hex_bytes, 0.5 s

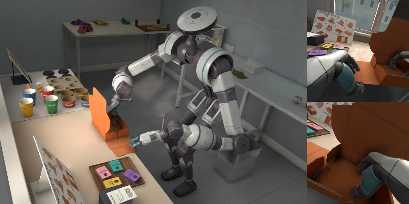R -182 1010 1471, 3 99 -11, -85 -3 -52, 56, tips 21 20 153, 29 97 155, 5 96 155. L 6 1000 1305, -54 70 46, 70 7 71, 49, tips 21 -23 153, 30 -92 154, 6 -93 155. Base. Camera 1784, 5 48 87, 99 -11 0

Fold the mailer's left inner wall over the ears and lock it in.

80080080080080080068780080080080080080080080080057799A68EA2F9CD6BC98A8008008008008008007FB80C80A800800800
